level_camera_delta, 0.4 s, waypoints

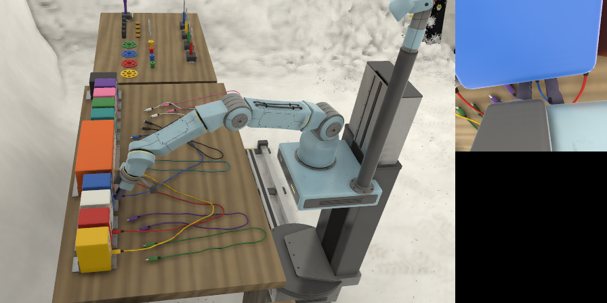R -290 1085 1104, -43 90 -7, -17 0 99, 18. Base. Camera 1138, 4 62 79, 100 -7 0

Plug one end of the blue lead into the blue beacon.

R511477506500500500499 B500500500
